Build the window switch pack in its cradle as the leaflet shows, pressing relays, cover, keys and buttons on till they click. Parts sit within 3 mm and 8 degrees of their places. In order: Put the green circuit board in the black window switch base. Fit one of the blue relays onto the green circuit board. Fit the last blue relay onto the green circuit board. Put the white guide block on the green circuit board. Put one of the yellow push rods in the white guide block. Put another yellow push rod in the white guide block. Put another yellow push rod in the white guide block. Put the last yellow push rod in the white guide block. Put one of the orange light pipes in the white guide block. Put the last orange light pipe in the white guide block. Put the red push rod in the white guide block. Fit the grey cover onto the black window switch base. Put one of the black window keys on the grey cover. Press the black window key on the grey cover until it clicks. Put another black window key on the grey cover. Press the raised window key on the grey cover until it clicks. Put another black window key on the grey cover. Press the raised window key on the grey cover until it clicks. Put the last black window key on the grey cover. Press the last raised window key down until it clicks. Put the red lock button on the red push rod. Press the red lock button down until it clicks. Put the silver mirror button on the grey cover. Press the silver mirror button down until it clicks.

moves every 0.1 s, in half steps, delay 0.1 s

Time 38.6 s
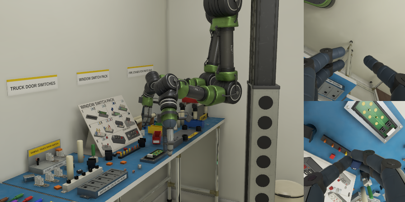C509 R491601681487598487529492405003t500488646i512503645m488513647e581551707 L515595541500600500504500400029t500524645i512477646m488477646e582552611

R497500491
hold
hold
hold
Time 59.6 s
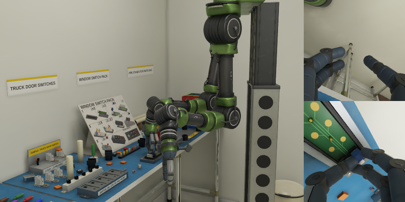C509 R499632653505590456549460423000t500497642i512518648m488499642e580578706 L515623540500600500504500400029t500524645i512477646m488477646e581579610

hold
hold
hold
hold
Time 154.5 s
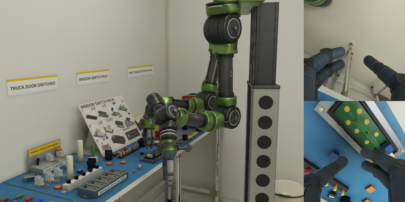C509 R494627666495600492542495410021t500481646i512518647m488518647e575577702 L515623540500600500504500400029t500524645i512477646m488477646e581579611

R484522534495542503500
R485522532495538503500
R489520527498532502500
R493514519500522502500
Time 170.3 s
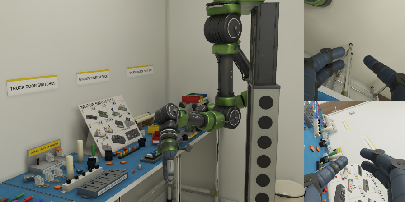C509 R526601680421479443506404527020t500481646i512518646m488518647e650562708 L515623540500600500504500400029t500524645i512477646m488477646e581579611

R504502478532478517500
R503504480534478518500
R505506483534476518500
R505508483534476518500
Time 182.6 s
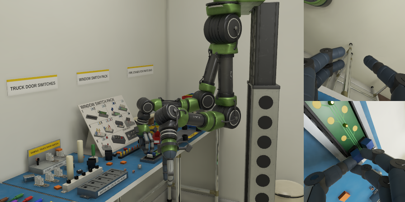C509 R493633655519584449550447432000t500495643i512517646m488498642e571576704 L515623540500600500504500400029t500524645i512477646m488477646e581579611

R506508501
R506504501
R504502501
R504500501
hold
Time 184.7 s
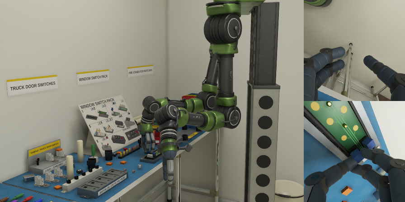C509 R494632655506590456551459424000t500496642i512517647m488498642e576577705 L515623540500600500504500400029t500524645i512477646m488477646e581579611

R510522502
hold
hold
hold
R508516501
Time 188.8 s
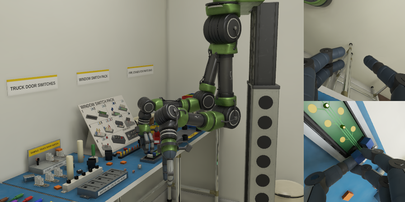C509 R494633655516585451545449427000t500496643i512517648m488498642e572576704 L515623540500600500504500400029t500524645i512477646m488477646e581579611

hold
hold
hold
hold
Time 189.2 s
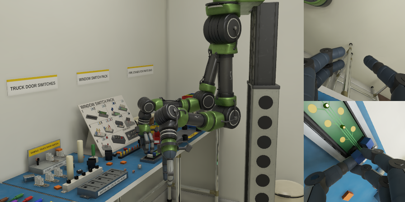C509 R494633655516585451545449427000t500496643i512517648m488498642e572576704 L515623540500600500504500400029t500524645i512477646m488477646e581579611

hold
hold
hold
hold
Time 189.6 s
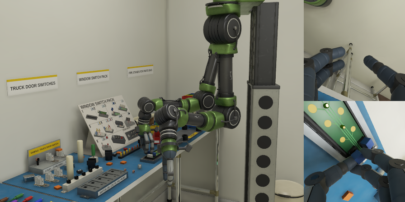C509 R494633655516585451545449427000t500495643i512517648m488498642e572576704 L515623540500600500504500400029t500524645i512477646m488477646e581579611

hold
hold
hold
hold
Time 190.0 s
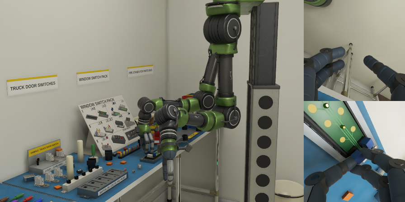C509 R494633655516585451545449427000t500495643i512517648m488497642e572576704 L515623540500600500504500400029t500524645i512477646m488477646e581579611

hold
hold
hold
hold
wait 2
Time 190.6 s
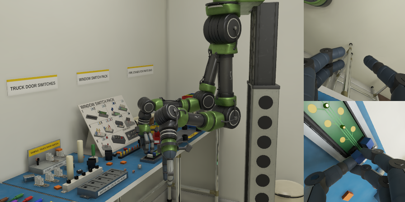C509 R494633655516585451545449427000t500495643i512517648m488497641e572576704 L515623540500600500504500400029t500524645i512477646m488477646e581579611

hold
hold
hold
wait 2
R504498501
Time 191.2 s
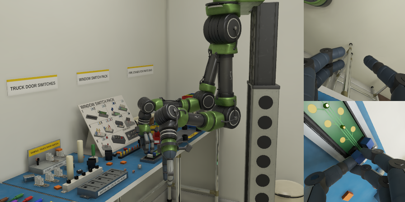C509 R494633655516585451545449427000t500495643i512517648m488497641e572576704 L515623540500600500504500400029t500524645i512477646m488477646e581579611

R502494502
R500488502
R497482504
R492476513
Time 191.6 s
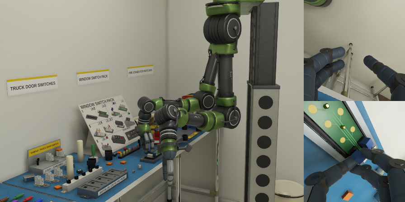C509 R494632655516585451545449427000t500495643i512517648m488497641e572576704 L515623540500600500504500400029t500524645i512477646m488477646e581579611

R486476524
R472488546505500509500
R460506566509500518500
R457520576512500524500
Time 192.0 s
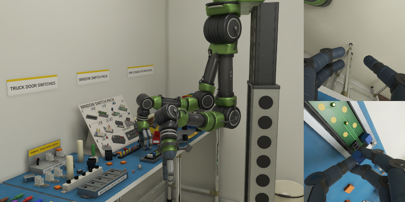C509 R491629659515586451546450426000t500495643i512517648m488497641e571576705 L515623540500600500504500400029t500524645i512477646m488477646e581579611

R459528572512500522500
R471534554510500516500
R480534535
R491524517
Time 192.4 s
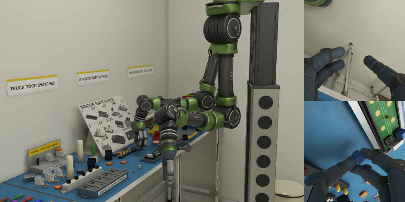C509 R483633672504590457551461423000t500495643i512517648m488497641e573577707 L515623540500600500504500400029t500524645i512477646m488477646e581579611

hold
R502502502
hold
hold
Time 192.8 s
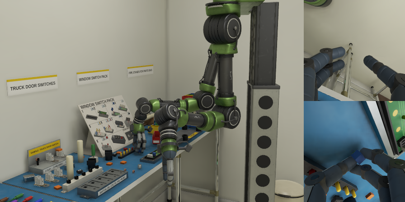C509 R482637674503591458552463423000t500495643i512517648m488497641e572577708 L515623540500600500504500400029t500524645i512477646m488477646e581579611

R504500501498506500500t500518489i500475490m500494497
R508500499496512499500t500514492i500479492m500498499
R512500498494518497500t500511495i500482494m500500501
R515500496495520495500t500509496i500483494m500502501
R513500496495520495500t500507497i500484495m500502501
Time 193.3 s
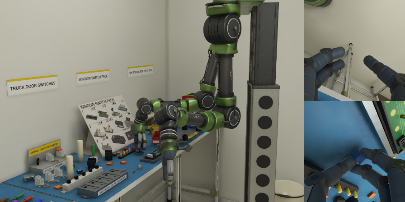C509 R483637674501590456547461421000t500495643i512518648m488498642e573577708 L515623540500600500504500400029t500524645i512477646m488477646e581579611

R511500498494516497500t500507497i500485495m500503501
R508500499t500506497i500486495
Rt500505498i500487496
Rm500503502
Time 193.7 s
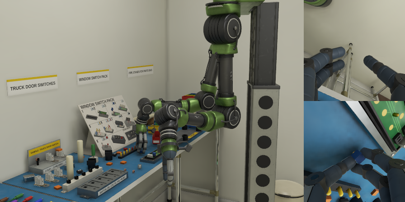C509 R485637673498589454538458418000t500494644i512518649m488500643e575577708 L515623540500600500504500400029t500524645i512477646m488477646e581579611

Ri500488496
Rt500505498
Rm500503501
R500500500501498496500
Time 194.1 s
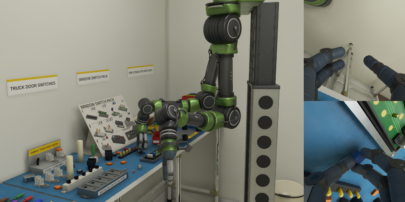C509 R485637673498589454538457418000t500494644i512518649m488500643e575577708 L515623540500600500504500400029t500524645i512477646m488477646e581579611

R500502500499494494500t500504498i500491497
Rt500501499i500497499m500501500
Rt500499500i500501500
R502498502500500498500t500498500i500502500m500502501
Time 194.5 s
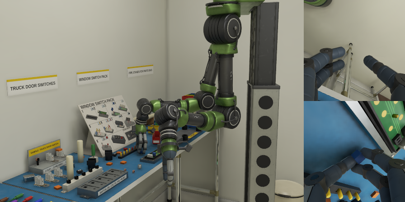C509 R485637673502588453538456419000t500494644i512518649m488500643e573577708 L515623540500600500504500400029t500524645i512477646m488477646e581579611

Ri500501500
hold
Rm500502501
hold
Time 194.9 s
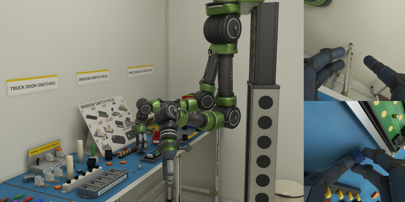C509 R485637673503588453538456419001t500492644i512520649m488500643e573577708 L515623540500600500504500400029t500524645i512477646m488477646e581579611

Ri500499499
hold
R502502500
R502504500i500499500
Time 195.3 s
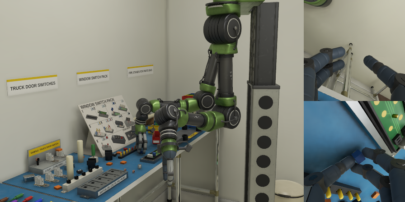C509 R485637673503588453538456419001t500492644i512520649m488500643e573577708 L515623540500600500504500400029t500524645i512477646m488477646e581579611

R502504500
R502502500i500498500
R502502500
Rt500496501i500502500m500506501
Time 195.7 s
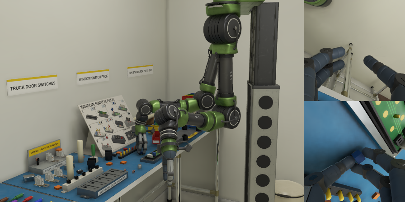C509 R485638673503588453538456419001t500492644i512520649m488500643e573577708 L515623540500600500504500400029t500524645i512477646m488477646e581579611

Rt500496500
Ri500503500m500505501
Ri500501500
Rt500497501i500498500
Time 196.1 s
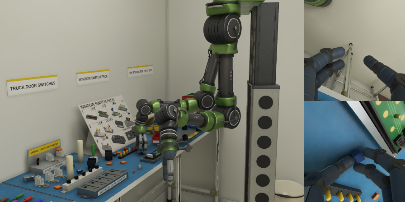C509 R485638673503588453538456419006t500490643i512522649m488505644e573577708 L515623540500600500504500400029t500524645i512477646m488477646e581579611

Rt500497501
Rt500496502
hold
Rt500496502
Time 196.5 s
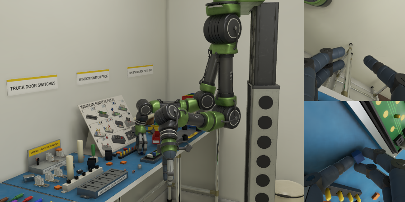C509 R485638673503588453538456419006t500490643i512520649m488506644e573577708 L515623540500600500504500400029t500524645i512477646m488477646e581579611

Rt500496502
Rt500491502i500502500m500507501
R500500500t500486503i500501499m500511502
R500498498t500484502i500500498m500511502
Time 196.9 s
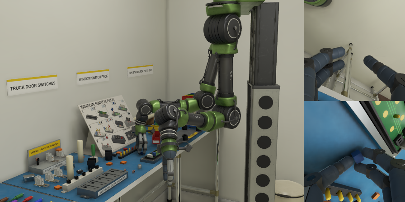C509 R485638673503588453538456419007t500489644i512520649m488507644e573577708 L515623540500600500504500400029t500524645i512477646m488477646e581579611

Rt500484503
R502500498t500485503i500499499m500504501
R502500498t500486503
R502498498m500502501
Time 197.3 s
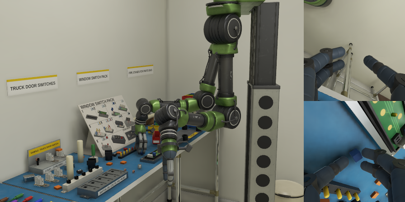C509 R484637672503588453538456419019t500483644i512520647m488517646e572577708 L515623540500600500504500400029t500524645i512477646m488477646e581579610

Rt500488503
R502500500t500489503
Ri500499500
Rt500492503
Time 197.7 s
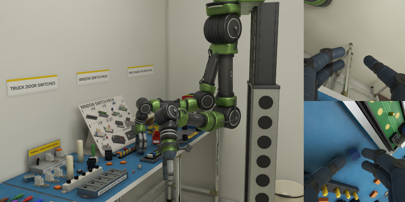C509 R484636672503588454538456419025t500477645i512520647m488519647e572577708 L515623540500600500504500400029t500524645i512477646m488477646e581579610

Rt500493502
hold
Rt500494502
Rt500495502
R504502501501502504500
R504500499505504507500t500499500i500499500m500499500
R507496497508506512500t500501500
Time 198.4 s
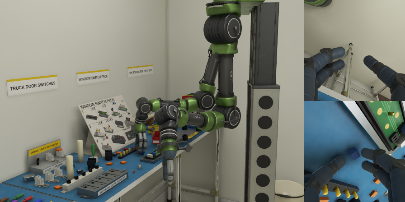C509 R484636672502589454538457418024t500477647i512519647m488519647e572577708 L515623540500600500504500400029t500524645i512477646m488477646e581579611

R507494497512510514500
R507494497515512519500t500503499
R507496497517514521500t500503499
R507500497517514519500
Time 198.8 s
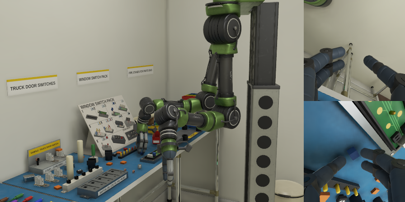C509 R485636671492591460537465414023t500478646i512518647m488518647e577578708 L514623540500600500504500400029t500524645i512477646m488477646e581579611

R504504499513512516500
R502504498510510514500
R502502500507506509500
hold
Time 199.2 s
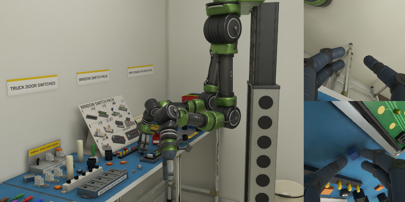C509 R485636671480593470533477408021t500480646i512518647m488518647e580578708 L515623540500600500504500400029t500524645i512477646m488477646e581579611

hold
R504500501
hold
R502500500
Rt500504500i500496500m500495500
Rt500505500i500495500
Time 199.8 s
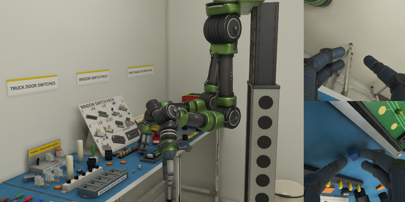C509 R485636671478593472532479408021t500480646i512518647m488518647e581578708 L515623540500600500504500400029t500524645i512477646m488477646e581579611

Rt500505500i500495500m500495500
Rt500505500i500495500m500494500
Rt500505500i500495500m500495500
Rt500501500i500499500m500494500
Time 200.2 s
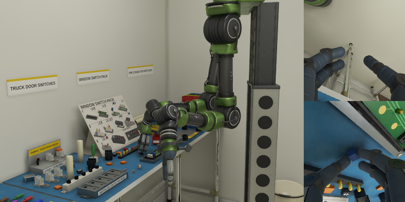C509 R485636671478593471532479408010t500486646i512513647m488512647e581578708 L515623540500600500504500400029t500524645i512477646m488477646e581579611

Rm500494500
Rt500506497i500494497m500496498
Rt500518492i500485494m500490494
Rt500526486i500478490m500483490
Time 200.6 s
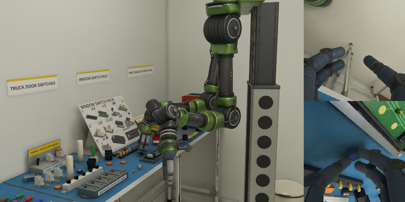C509 R485636671478593471532479408005t500487646i512513647m488506647e581578708 L515623540500600500504500400029t500524645i512477646m488477646e581579611

R502496498t500527485i500475488m500483491
R507484493t500523486i500472486m500488493
R511470486t500521487i500471485
R514468480495492493500t500521488
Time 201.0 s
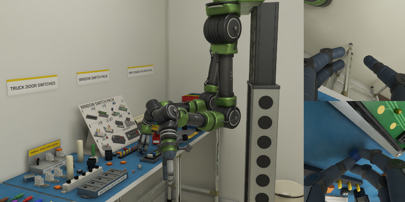C509 R485636670478593471532479408000t500493643i512514648m488498642e581578708 L515623540500600500504500400029t500524645i512477646m488477646e581579611

R514474476490484486500
R515480472485478479500
R518482466482474475500
R520482463480472472500
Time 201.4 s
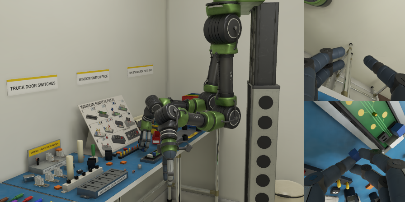C509 R487631667484593467536475410000t500493643i512514648m488498642e580578707 L515623540500600500504500400029t500524645i512477646m488477646e581579611

R520482463480470474500
R517486468480472476500
R514492474483476479500i500470484
R514502476489484484500
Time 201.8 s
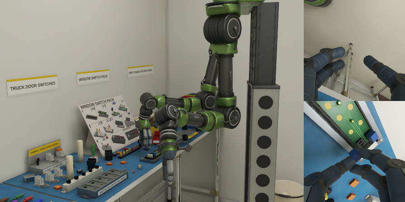C509 R491628660506589455545458421000t500493643i512514648m488498642e574577705 L514623540500600500504500400029t500524645i512477646m488477646e581579611

R514510478
R511510484
Rt500520489
R504500499
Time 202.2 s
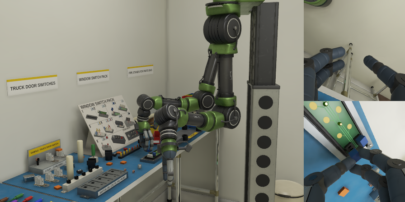C509 R494629655518585451548449429000t500493643i512514648m488498642e571576704 L514623540500600500504500400029t500524645i512477646m488477646e581579611

hold
hold
R502504502
R501506504498498500500
R503508505i500469483
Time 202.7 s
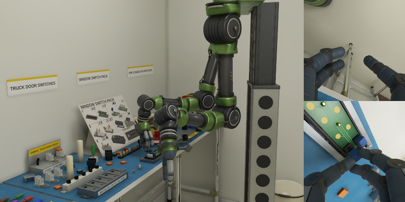C509 R494630655518585451548449429000t500493643i512514648m488498642e571576704 L515623540500600500504500400029t500524645i512477646m488477646e581579611

hold
R502504500
R502504500
R502506500
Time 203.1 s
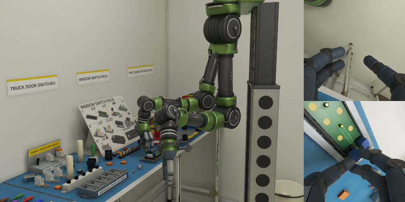C509 R494631655519585450549448430000t500493643i512514648m488497642e572576704 L515623540500600500504500400029t500524645i512477646m488477646e581579611

R504506503t500519490
R504508503
R504510501
R504512501
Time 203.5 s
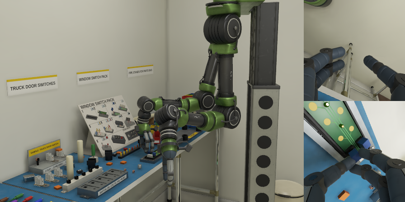C509 R494632655518585450549448430000t500493643i512514648m488497642e572576704 L515623540500600500504500400029t500524645i512477646m488477646e581579611

R506512501
R506514501500500498500
R506516503
R506518503499500496500t500518491i500468482
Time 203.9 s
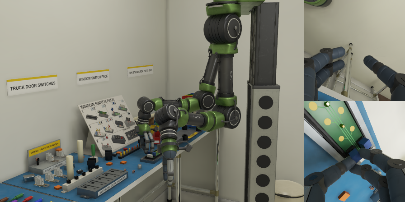C509 R494632655519585450549448430000t500493643i512515647m488498642e571576704 L515623540500600500504500400029t500524645i512477646m488477646e581579611

R506520503499500496500
R506522503499500494500t500522487i500473488
R508522503499500496500
hold
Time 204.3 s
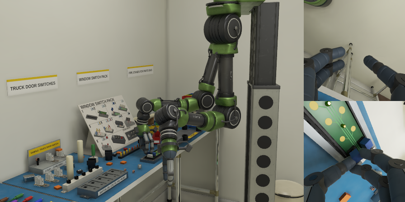C509 R494633655521583449547446431000t500494643i512516647m488498642e570576704 L515623540500600500504500400029t500524645i512477646m488477646e581579611

R510518502500500498500
hold
hold
R510518500504500503500
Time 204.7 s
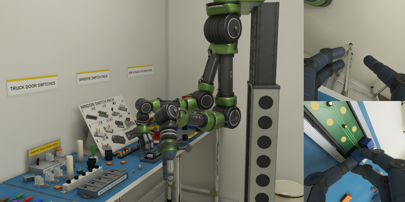C509 R494634655522583448546444431000t500496641i512517647m488499642e569576704 L515623540500600500504500400029t500524645i512477646m488477646e581579611

R510518500505500507500
R511518498507500509500
R512518498507500509500
R512520500507500509500
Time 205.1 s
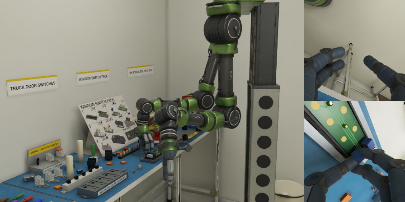C509 R494634655520584449548447430000t500496641i512517647m488499642e571576704 L515623540500600500504500400029t500524645i512477646m488477646e581579611

R512520500505500507500
R510520500505500505500
hold
hold
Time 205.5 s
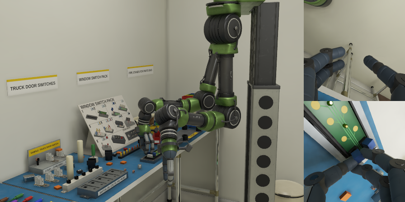C509 R494633655516586451550450429000t500496641i512517647m488499642e572576704 L515623540500600500504500400029t500524645i512477646m488477646e581579611

R510522500
hold
hold
R512522500503500505500
R512522500505500507500
